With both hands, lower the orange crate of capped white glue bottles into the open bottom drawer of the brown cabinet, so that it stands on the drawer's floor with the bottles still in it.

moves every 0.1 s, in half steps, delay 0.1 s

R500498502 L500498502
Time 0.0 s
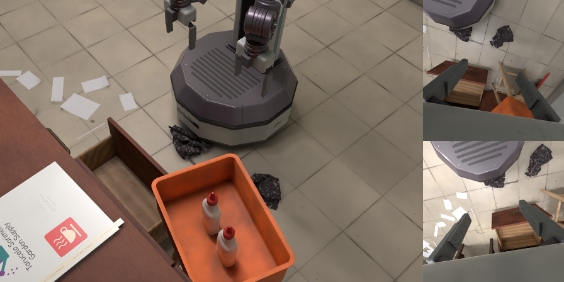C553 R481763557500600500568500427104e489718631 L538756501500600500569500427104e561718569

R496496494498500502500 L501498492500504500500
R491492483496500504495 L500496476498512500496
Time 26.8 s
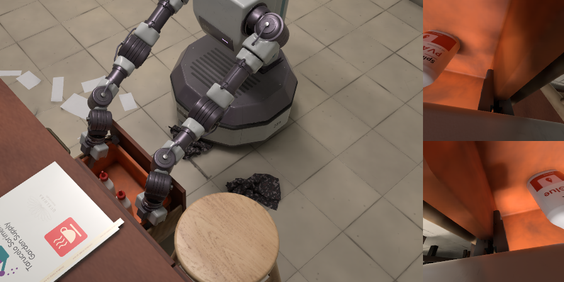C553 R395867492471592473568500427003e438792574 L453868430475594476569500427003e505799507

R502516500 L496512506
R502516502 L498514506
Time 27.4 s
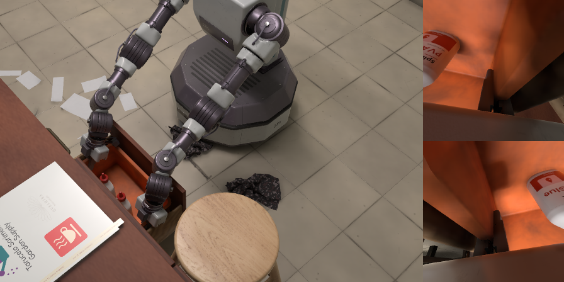C553 R394870491470591472568500427003e440791572 L452871430474593475569500427004e505799507

R506506504502502498516 L499502508502504498516
hold
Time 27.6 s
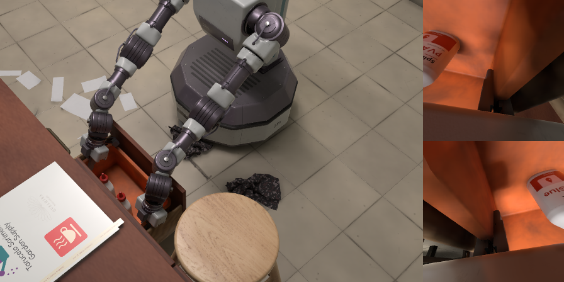C553 R394870491470591472568500427003e440791572 L452871430474593475569500427004e505798506

R506506506
R502498506500502500500 L502496502
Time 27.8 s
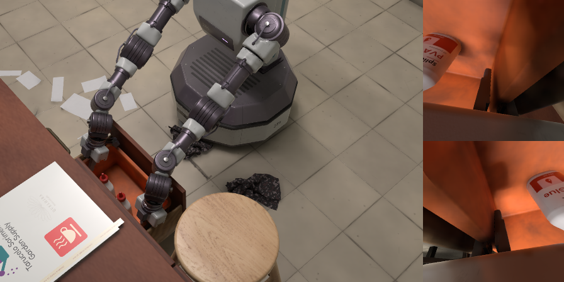C553 R395871491470591472568500427011e441790571 L452872431474594477568500426016e505798506

hold
hold
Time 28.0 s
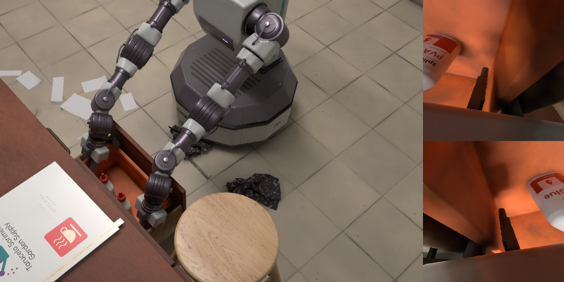C553 R395871491470591472568500427022e441790571 L452872430474594477568500426022e505798506

hold
hold
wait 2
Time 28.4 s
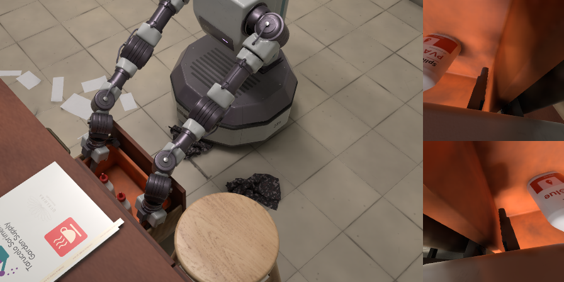C553 R395871491470591472568500426022e441791571 L452872431474594477567500426022e505798506

L502498500
R504496504
hold
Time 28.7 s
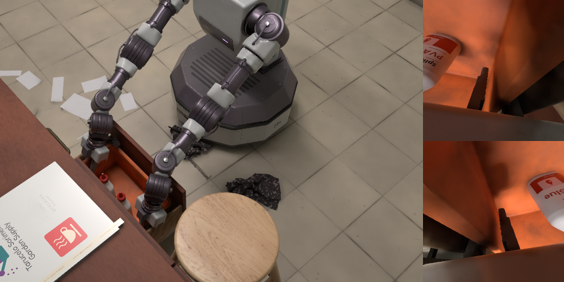C553 R395871491470591472568500426022e441791571 L452872430474594477567500426022e505798506

hold
hold
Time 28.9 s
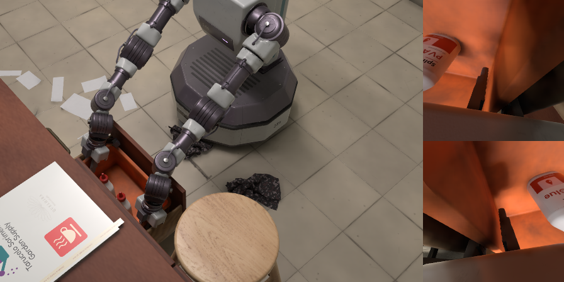C553 R395871492470591473567500426022e440791572 L452872430474594477567500426022e505798506

R502476502 L504476502
R504450502500498500503 L504450502500500500503
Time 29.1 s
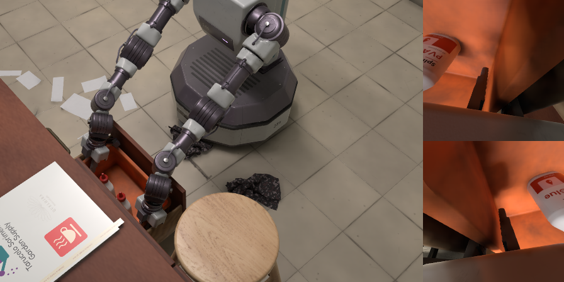C553 R395871492470591473567500426022e440791572 L452872430475594477567500426022e505798506

R502420504500498500503 L502420502500500500503
R502406506500500500512 L500406502500500500512
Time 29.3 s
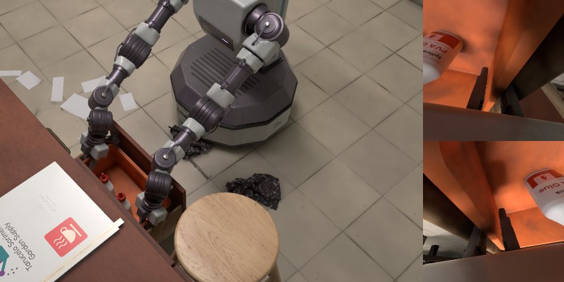C553 R395865492470591472568500426025e438792574 L452866430474594477567500426025e505799507

R506396504 L502400504
R508400505500500500518 L504402504500500500518
